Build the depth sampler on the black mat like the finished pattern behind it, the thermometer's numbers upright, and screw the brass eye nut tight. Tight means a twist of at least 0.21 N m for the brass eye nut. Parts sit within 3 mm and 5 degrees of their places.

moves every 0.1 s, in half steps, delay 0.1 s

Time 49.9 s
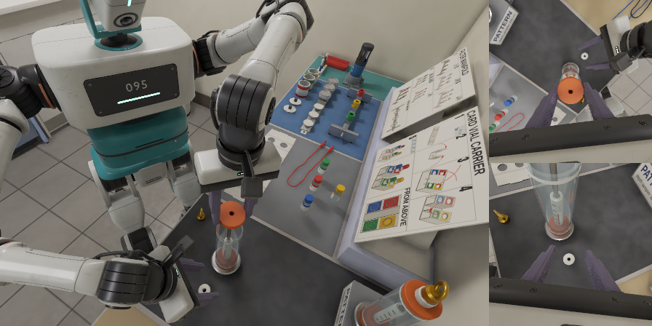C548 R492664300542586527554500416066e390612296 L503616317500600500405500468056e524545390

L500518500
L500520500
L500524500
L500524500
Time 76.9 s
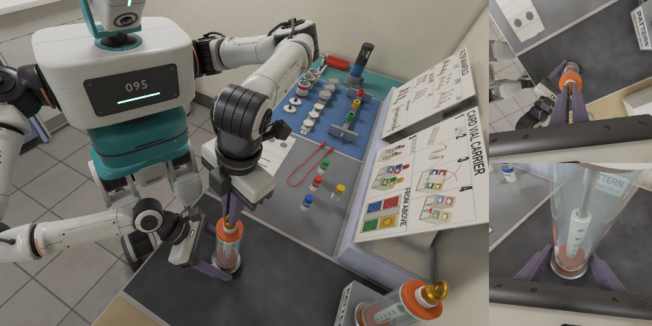C548 R507676317573568491487501401080e386625301 L503619318500600500560500420007e531557387

L500502500500618500500
L498500499501618498500
L498500499501618498500
L497500500501618498500e501512496
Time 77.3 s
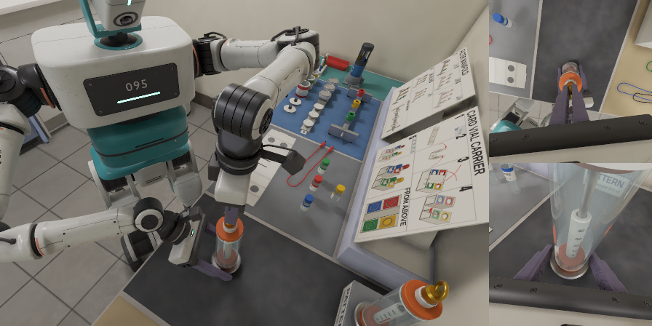C548 R507676317573568491487500401080e386625301 L503619318500600500465500406007e533562386

L499500502500618500500
L499500502500618500500
L500502500501610498538
L500502500501568498500
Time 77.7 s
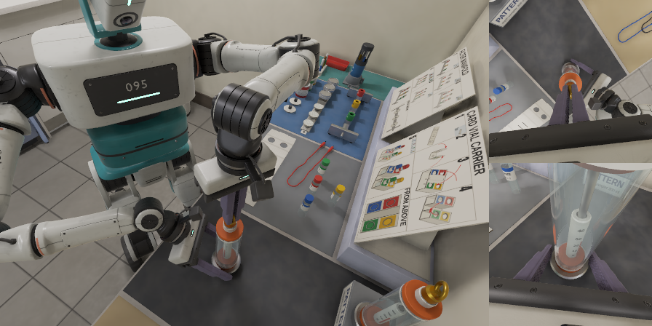C548 R507676317573568490487500401080e386625301 L503619318500600500406500467007e534565385

L499500502500524500500
L500500503
L500500500500500500500
hold
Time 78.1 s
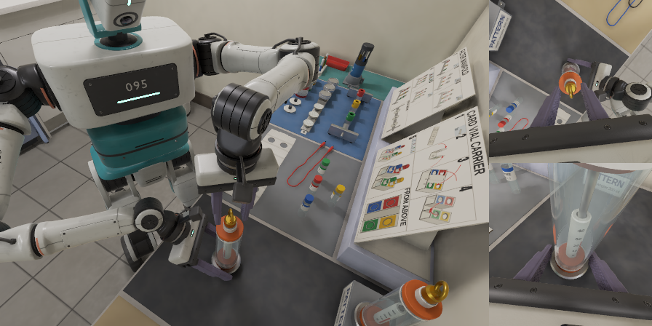C548 R507676317573568491487500401080e386625301 L503619318500600500403500477045e534565385

L500500500500492500500
L500500500500450500500e496488502
L500500500500404500500
L500500500500386500500
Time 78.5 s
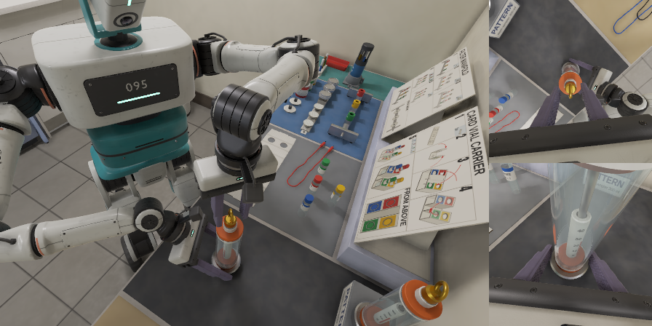C548 R507676317573568491487500401080e386625301 L503619318500600500412500453045e534564385

L500500500500384500500
L500498500500382500500e493480502
L500500500500382500500
L500500500498382499500
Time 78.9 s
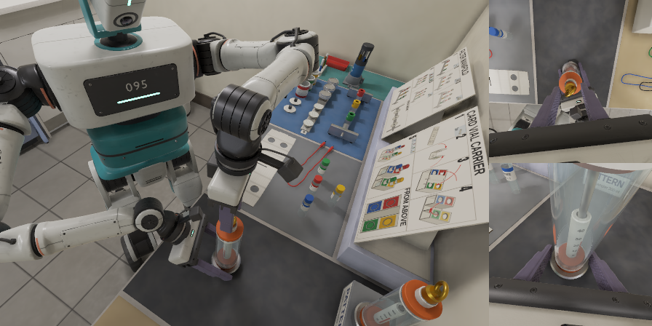C548 R507676317573568491487500401080e386625301 L503619318500600501492501400045e532560386

L500500500500382500500
L500500500500382500500e492478506
L500500500498382499500
L500500500498382499500
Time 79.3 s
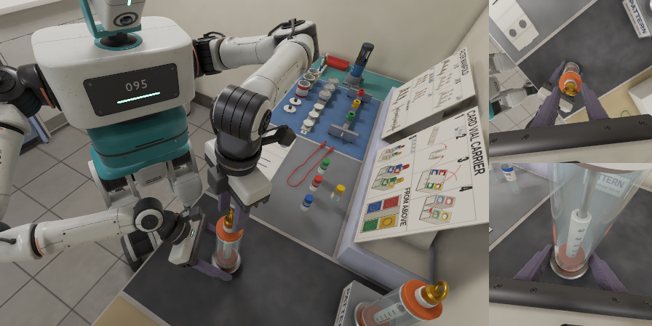C548 R507676317573568491487500401080e386625301 L503619318501600501565500424045e531557387

L500500500500382500500
L501500498499382502500
L500500500498382499500e488476508
L500500500498382499500
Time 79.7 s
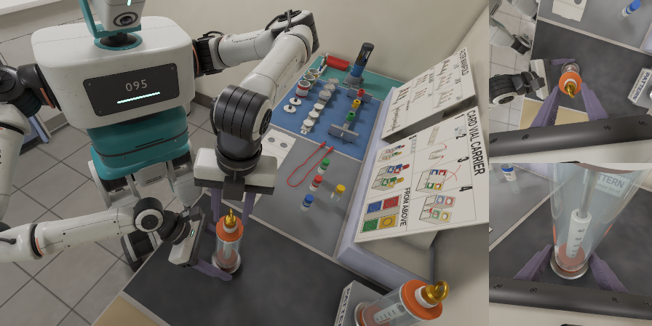C548 R507676317573568491487500401080e386625301 L503619318500600500599499515045e529552388

L498498499500382500500
L500500500500382500500
L502500501500384500500e481472507
L500500500500384500500
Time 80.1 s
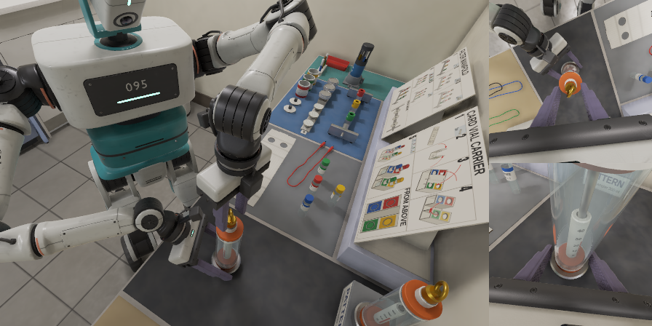C548 R507676317573568491487500401080e386625301 L503619318500600501559499581045e526548389

L500498500498382499500
L500500500498382499500
L500500500500382500500
L500500500500382500500
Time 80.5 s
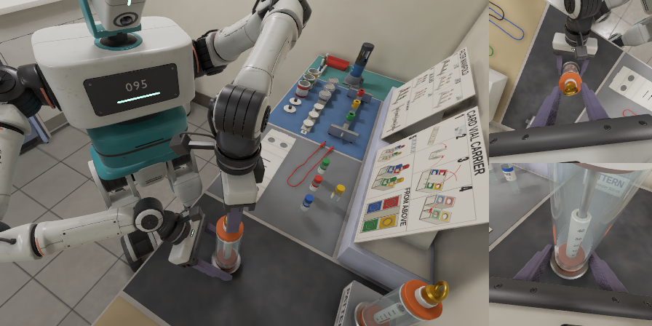C548 R507676317573568491487500401080e386625301 L503619318501600500474500597045e522542390

L500500500500390500460
L500500500500432500460
L500500500500478500460e489492501
L500500500500498500470
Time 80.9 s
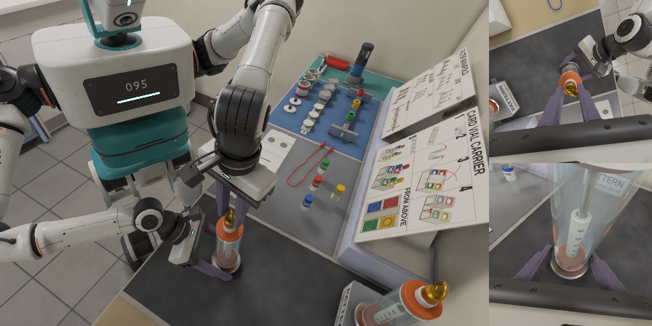C548 R507676317573568490487500401080e386625301 L502619318500600500421500561009e516538390

L502500501
hold
hold
hold
L502500501500550500500
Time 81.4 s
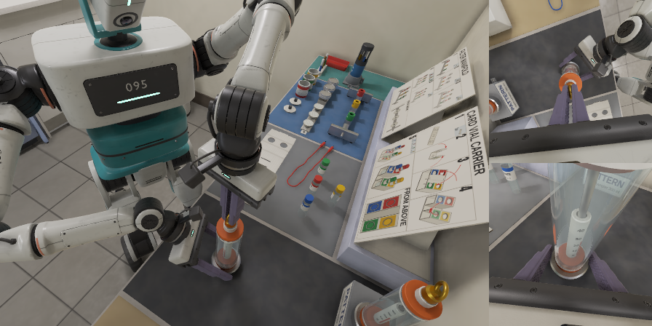C548 R507676317573568490487500401080e386625301 L502619318500600500421500562007e516538390

L502500501500600500500
L502500501500616500500
L502500501500618500500
L502500501501618498500
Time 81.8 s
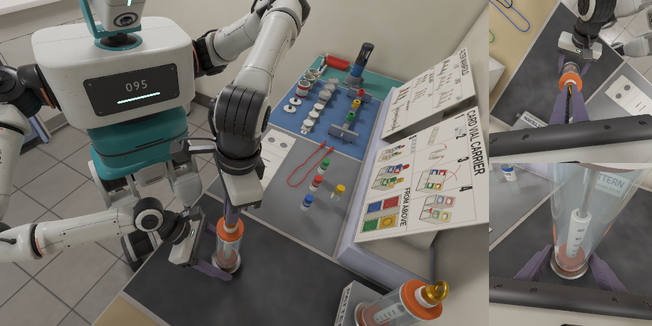C548 R507676317573568491487500401080e386625301 L502619318500600500480500598007e521542390

L503500500501618498500
L503500500500618500500e517520496
L503500500500618500500
L501500498500618500500
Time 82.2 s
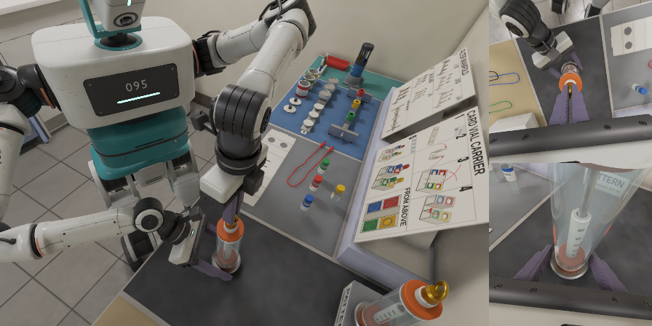C548 R507676317573568491487500401080e386625301 L503619318500600500572500569007e527548389

L501500498500618500500
L501500498500618500500
L500500500500618500500e508516494
L498500499501618498500
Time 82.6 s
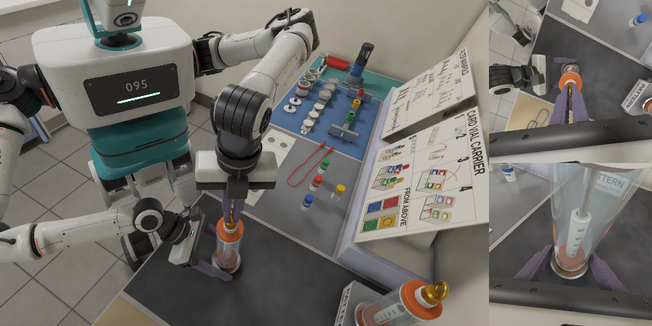C548 R507676317573568491487500401080e386625301 L503619318500600500599500486007e530553388

L498500499501618498500
L501500498503618500500
L500500500503618500500
L500500500500618500500
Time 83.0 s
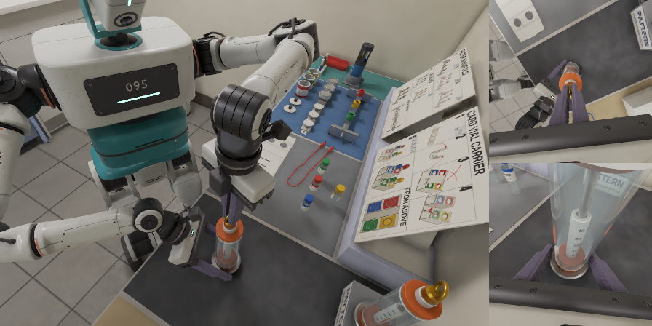C548 R507676317573568491487500401080e386625301 L503619318500600500551500414007e532558387

L500500500500618500500e504512495
L498500499501618498500
L497500500501618498500
L499500502501618498500
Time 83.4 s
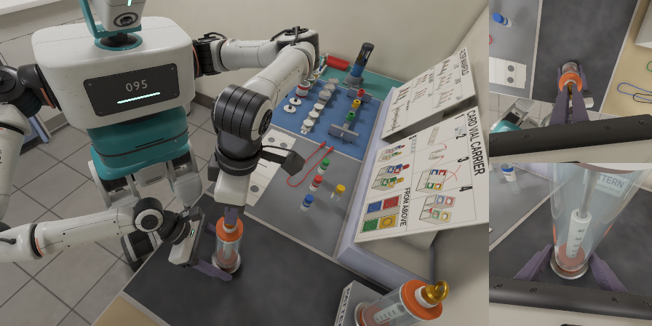C548 R507676317573568491487500401080e386625301 L503619318500600500475500403007e533560386

L500500500500618500500
L500500500502618501500
L499500502501610498538e500508494
L499500502501568498500
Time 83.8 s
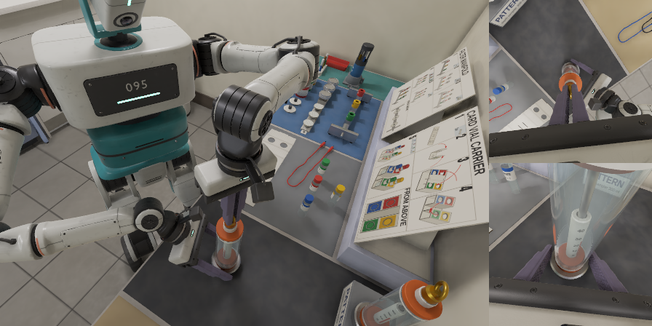C548 R507676317573568490487500401080e386625301 L503619318501600500406500467007e534565385

L500500503500524500500
hold
hold
hold
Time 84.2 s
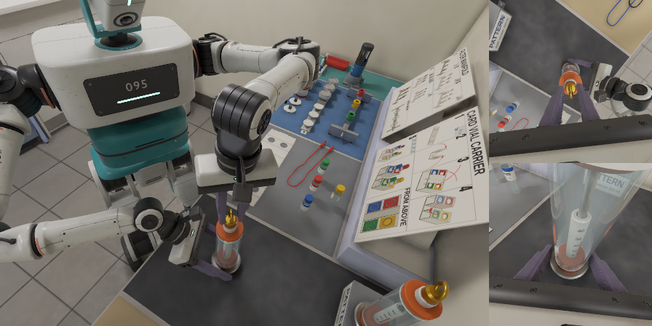C548 R507676317573568491487500401080e386625301 L503619318500600500403500477045e534565385

hold
hold
L501500498500492500500
L501500498500450500500
L498500499500406500500
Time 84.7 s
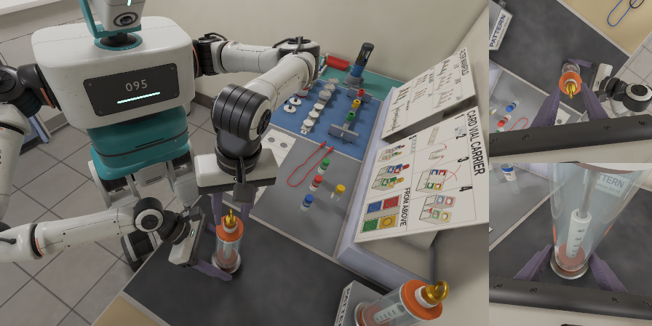C548 R507676317573568491487500401080e386625301 L503619318500600500405500470045e534565385

L498500499500386500500
L500500500500382500500e495480506
L500500500500382500500
L500500500500382500500
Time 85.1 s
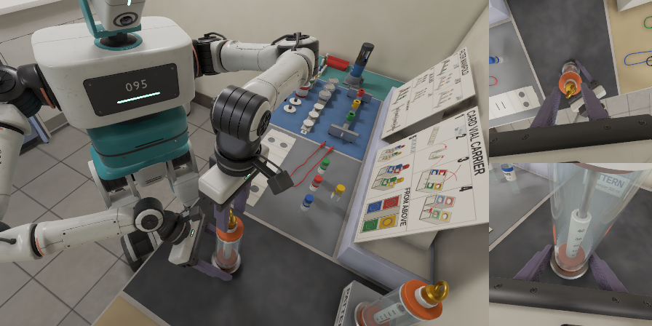C548 R507676317573568491487500401080e386625301 L503620318501600500450501413045e533562385

L500500500498382499500
L500500500498382499500
L500500500499382502500e493478508
L500500500499382502500
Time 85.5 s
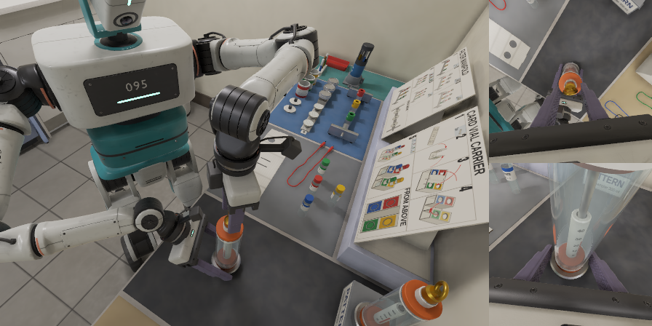C548 R507676317573568491487500401080e386625301 L503620318501600501537500407045e532559386

L500500500500382500500
L500500500498382499500
L500498500498382499500
L500500500500384500500e488476505
